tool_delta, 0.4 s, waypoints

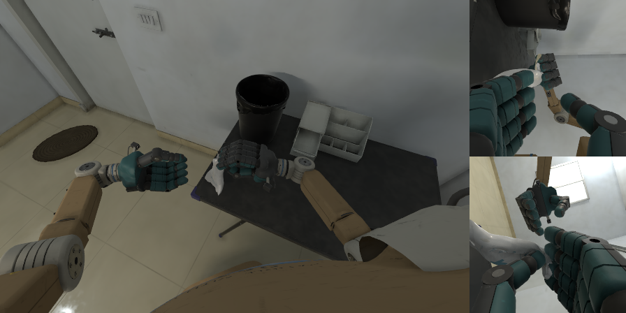R -30 589 410, -99 -6 12, 9 -96 26, 0, tips 0 -16 180, 43 5 184, 14 5 185, -14 5 184, -43 5 184. L -187 568 377, 98 2 17, 2 -100 -1, 41, tips 0 35 180, 43 -32 183, 14 -32 183, -14 -32 183, -43 -32 183. Camera 1488, 0 81 59, 100 0 0

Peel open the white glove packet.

R498511506509521476501t500527486i500487494m500487494r500487494l500487494 L500499499501500500501t500501500i500500500m500499500r500499500l500500500
